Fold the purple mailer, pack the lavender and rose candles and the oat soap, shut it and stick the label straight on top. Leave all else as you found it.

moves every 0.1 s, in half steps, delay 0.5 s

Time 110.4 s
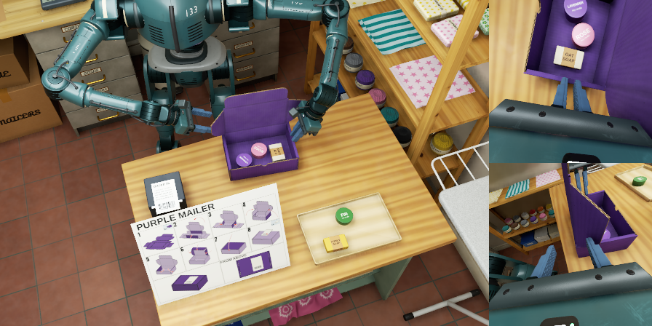C558 R459859518585550517519500402058e341813522 L525873511458590491480500598013e561804587

R529502517500498500477
R522502510
R515502502500500500478
R507502505
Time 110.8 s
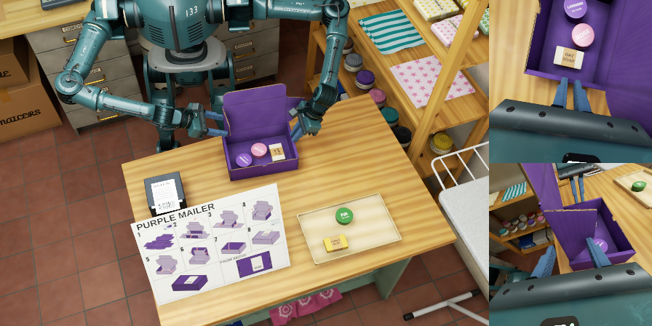C558 R470859515585550517519500402059e351813518 L525873511458590491480500598013e561804587

R502502509500500500490
R500502508501498501490
R500502508501498501491
R501502504500500500494
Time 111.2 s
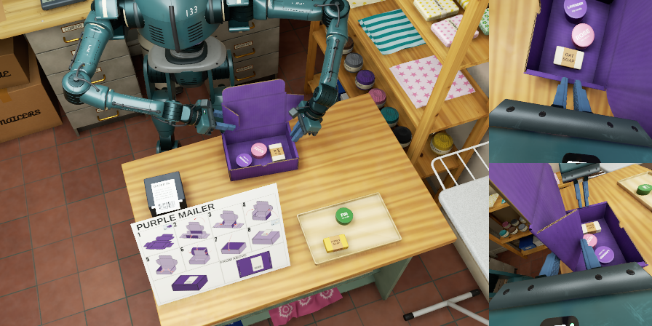C558 R476858518585550517520500402036e357812517 L525873511458590491480500598013e561804587

R501502501500500500495 L504516502501500499540
L519484507501500501540
L539450513498500507540
L554440524495498521535
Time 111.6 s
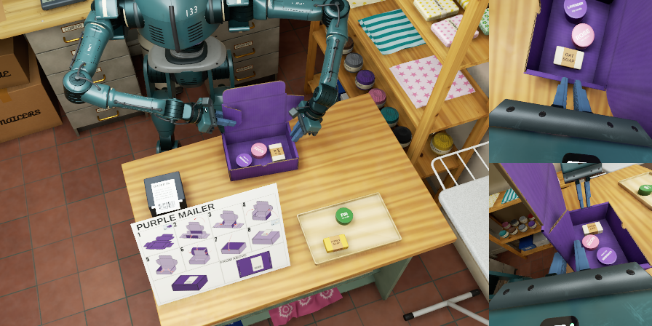C558 R476858520585550517520500402012e357810517 L525873511458590491480500598013e561804587

L564454542494498532500
L562468557492500539500
L547474570491500543500
L521482583492500545500
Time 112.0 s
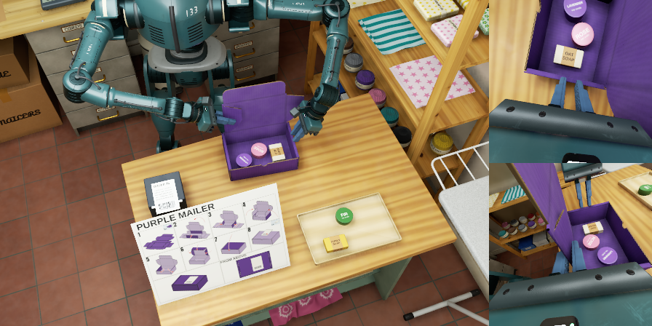C558 R476858520585550516519499402008e357809517 L527871512457590492481499598023e561805589

L498488593494500541500e489518577
Re503496500 L477490594494500532500e486520583
L460494581495500524500e480518580
L443498541498500513500
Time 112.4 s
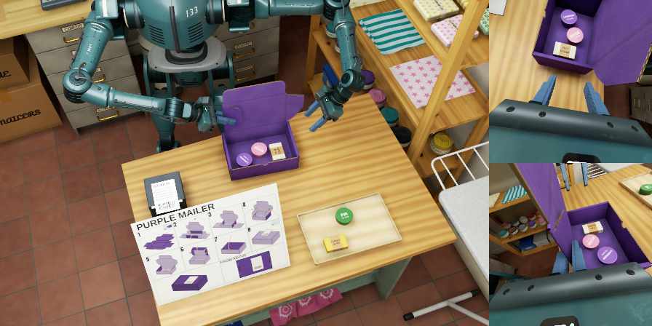C558 R476858521585550517519500402007e357809517 L540861521438578488480500598058e562806601

L435500497
L461500463
L496502445
L500502438
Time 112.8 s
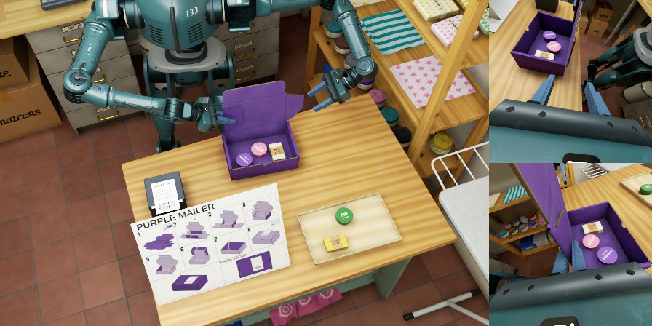C558 R476859521585550517519500402007e357809517 L540857540418555483480500598058e560809618

L488502438
L472502448
L463502458
L461500465
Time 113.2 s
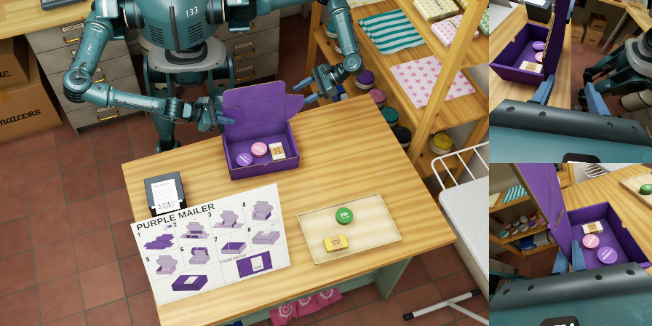C558 R476859521585550517520500402007e358809517 L529857542415550483480500598058e559810622

L462500467
L461500478
L461500495500500500493
L464500505
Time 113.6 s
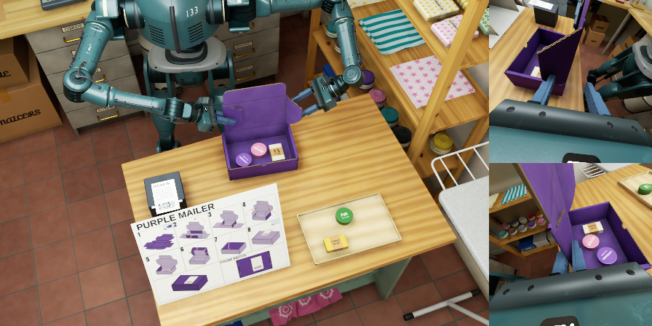C558 R476859520585550516519500402008e358808517 L527857530415550483480500598058e561808610

L468500507500500500481
L477500502
L486500499500502500477
L491500502
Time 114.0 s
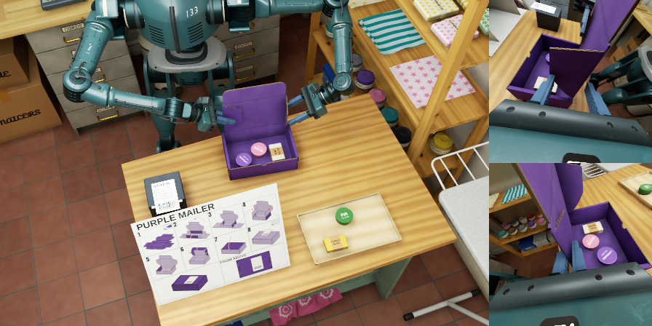C558 R476859520585550516519500402008e357808517 L518857523415550483480500598058e562807604

L495500507500500500490
L498500507499498501490
L500500508499500501490
L500500506500500500493
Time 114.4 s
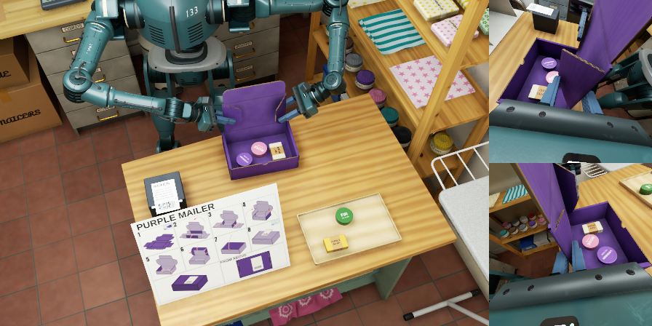C558 R476859521585550517520500402007e357809517 L511857524415550483480500598037e562807605

L500500503500500500494
hold
hold
L504492499500500500522
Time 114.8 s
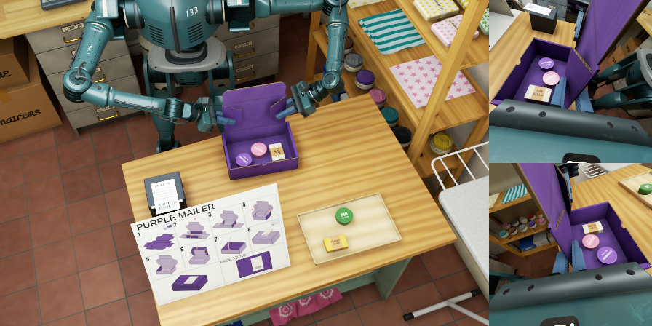C558 R476859520585550516519500402008e357808517 L510857525415550483481500598014e562807606

L511480498500500497528
L531446502502500485500
L546418509507500469500
L550406517509500462500
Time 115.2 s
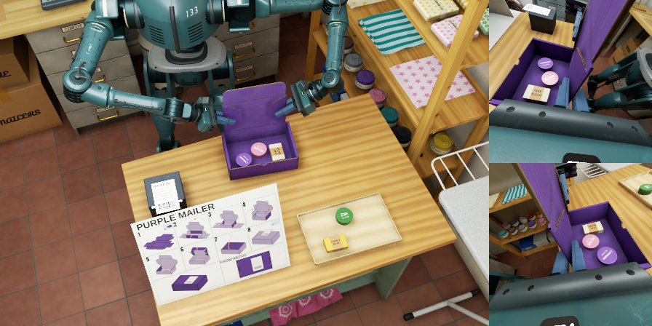C558 R476859520585550516519500402008e357808517 L510857526415550483481500598008e562807607

L547406525509502459500
L535414544509502459500e497508506
L517422563508502458500
L488434565509502457500
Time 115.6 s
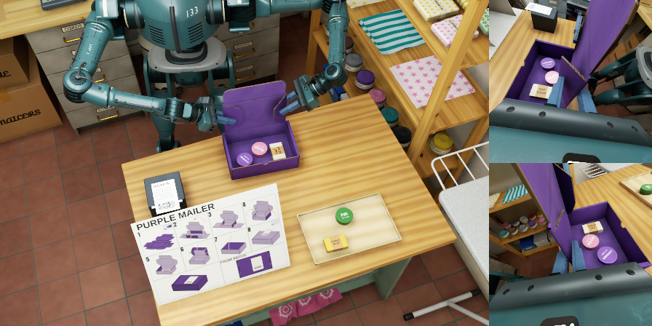C558 R476859521585550517520500402007e358809517 L515849527420557484480500598030e561807609

L460450552511502455500
L431478519509502459500
L407502492509502465520
L395512479509502468500
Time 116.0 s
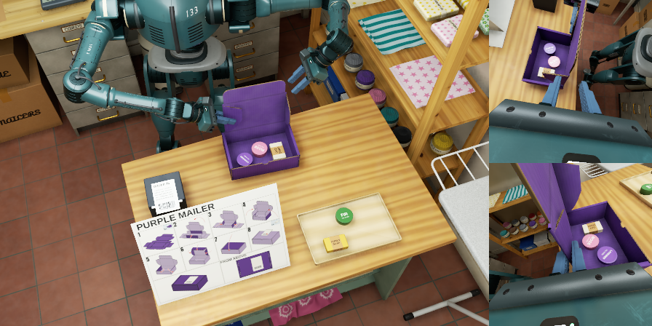C558 R476859521585550517520500402007e357809517 L524829535442580488480500598036e561808612

L395514476507500469500e481436369
L396514478506500471500e461432361
L406512477507500472500e445436364
L444508467504500483500e455458411
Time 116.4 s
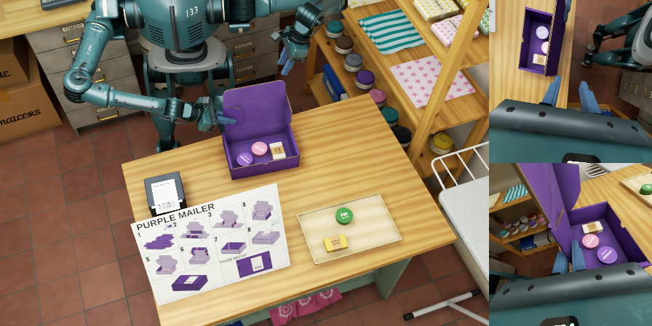C558 R476859521585550517520500402007e358809517 L513821543471596494481500598036e562805606

L487502458e479488462
L509508457e492504485
L512516457
L509526462500500500500
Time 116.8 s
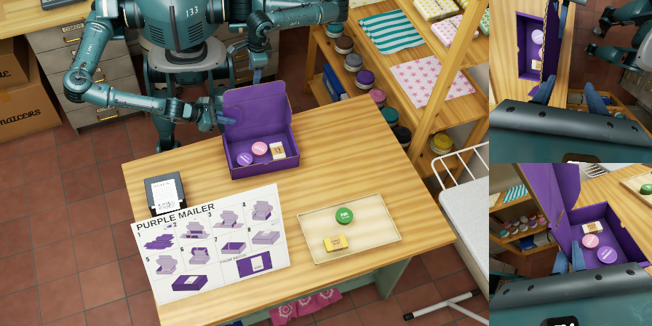C558 R476859521585550517520500402007e358809517 L491824537495600499481500598056e558792578

L507534469
L507536478
L507538481501500501495
L508538476503500500500
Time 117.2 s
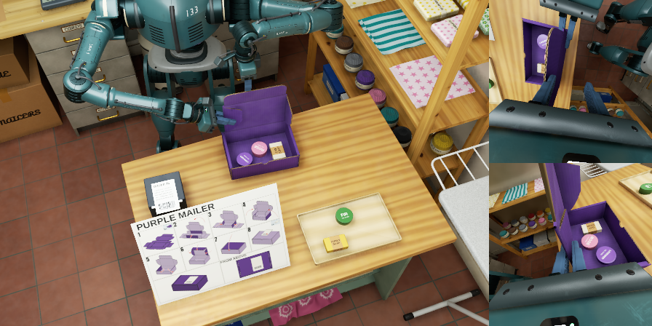C558 R476859520585550517519500402008e358809517 L487825529500600500481500598055e551787565

L510538475504500499493
L508534479
L506530489
L504520496
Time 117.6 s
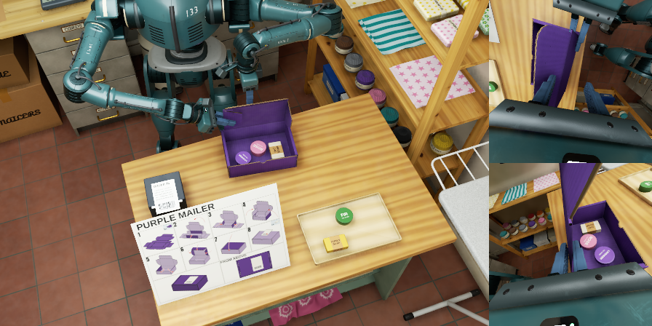C558 R476859520585551517519501402010e358809517 L488830522500600499481501598055e551789563

R500496506497496497519
R498496504
R492496497497498500532
R464496484
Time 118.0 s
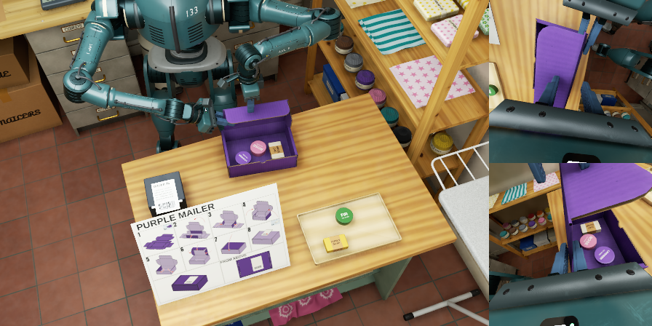C558 R476859520585551517518501402011e358809517 L489836518500600500481500598043e550791561

R435494475
R424494472e427520523
R431496471500500503467e441506521
R463508471496500520500
